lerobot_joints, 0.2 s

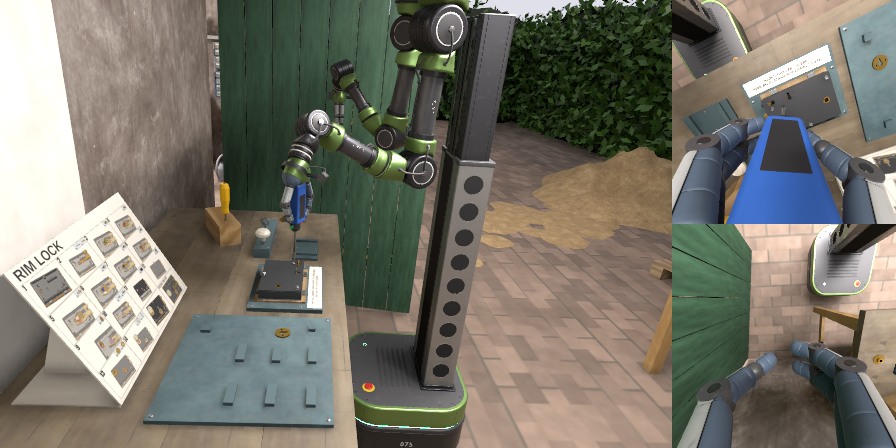R joints 37 0 138 -30 -107 -149, 325 -469 303, -1 0 -100, -8 100 0, 16, tips 0 -17 146, 12 16 147, -12 16 146. L joints 21 -3 121 -25 -86 -144, 428 404 198, 0 0 -100, 46 89 0, 35, tips 0 26 144, 12 -26 146, -12 -26 146. Torso joints 789. Base. Camera 339 1507 616, -2 -93 -37, -100 -1 6
{"right_j1.pos": 36.8, "right_j2.pos": 0.4, "right_j3.pos": 137.7, "right_j4.pos": -30.3, "right_j5.pos": -106.8, "right_j6.pos": -148.6, "right_grip.pos": 12, "right_thumb_x.pos": 0.0, "right_thumb_y.pos": -17.0, "right_thumb_z.pos": 145.5, "right_index_x.pos": 11.5, "right_index_y.pos": 15.8, "right_index_z.pos": 147.1, "right_middle_x.pos": -11.5, "right_middle_y.pos": 15.8, "right_middle_z.pos": 146.5, "left_j1.pos": 21.1, "left_j2.pos": -3.3, "left_j3.pos": 121.2, "left_j4.pos": -25.2, "left_j5.pos": -86.3, "left_j6.pos": -143.9, "left_grip.pos": 28, "left_thumb_x.pos": 0.0, "left_thumb_y.pos": 26.0, "left_thumb_z.pos": 144.3, "left_index_x.pos": 11.5, "left_index_y.pos": -26.5, "left_index_z.pos": 146.1, "left_middle_x.pos": -11.5, "left_middle_y.pos": -26.3, "left_middle_z.pos": 146.2, "t1.pos": 789.2, "forward.pos": 0.0, "left.pos": 0.0, "turn_left.pos": 0.0}

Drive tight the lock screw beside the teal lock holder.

{"right_j1.pos": 36.8, "right_j2.pos": 0.3, "right_j3.pos": 137.7, "right_j4.pos": -30.3, "right_j5.pos": -106.7, "right_j6.pos": -148.6, "right_grip.pos": 12, "right_thumb_x.pos": 0.0, "right_thumb_y.pos": -16.9, "right_thumb_z.pos": 145.5, "right_index_x.pos": 11.5, "right_index_y.pos": 15.7, "right_index_z.pos": 147.1, "right_middle_x.pos": -11.5, "right_middle_y.pos": 15.0, "right_middle_z.pos": 146.4, "left_j1.pos": 31.5, "left_j2.pos": -1.2, "left_j3.pos": 119.1, "left_j4.pos": -18.0, "left_j5.pos": -82.0, "left_j6.pos": -153.7, "left_grip.pos": 16, "left_thumb_x.pos": 0.0, "left_thumb_y.pos": -5.8, "left_thumb_z.pos": 130.4, "left_index_x.pos": 11.5, "left_index_y.pos": 0.5, "left_index_z.pos": 136.5, "left_middle_x.pos": -11.5, "left_middle_y.pos": 0.5, "left_middle_z.pos": 136.4, "t1.pos": 789.4, "forward.pos": -0.1, "left.pos": 0.1, "turn_left.pos": 0.0}
